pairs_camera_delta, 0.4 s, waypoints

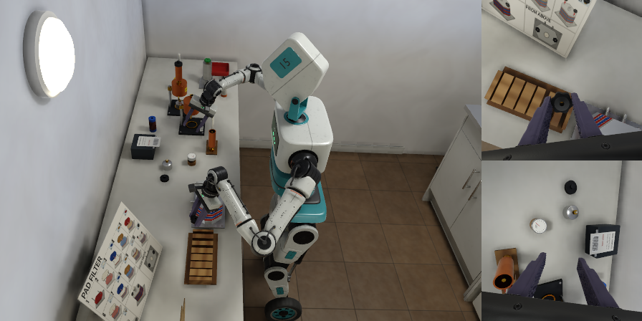R -244 -170 2147, -46 62 63, -87 -44 -21, 60. L -185 238 1763, -38 71 60, -50 -70 51, 37. Base. Camera 1553, 7 -73 -68

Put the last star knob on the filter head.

R: position x=+0 y=+0 z=+0 | L: position x=+28 y=-55 z=+63 rotation rx=+5.2 ry=+1.6 rz=-16.1 grip=-10 | base forward=+0 left=+0 turn_left=+0.0
